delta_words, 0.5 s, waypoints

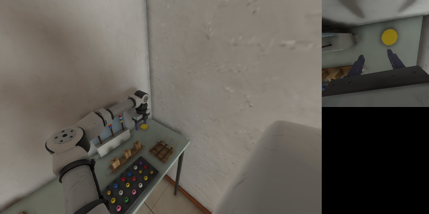R -133 480 565, -10 99 8, 58 -1 82, 66. Base. Camera 551, 0 51 86, 100 0 0

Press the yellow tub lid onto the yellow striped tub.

R right 5 down 38 away 64 tipaway 2 cw 5 tipleft 2 B500500500
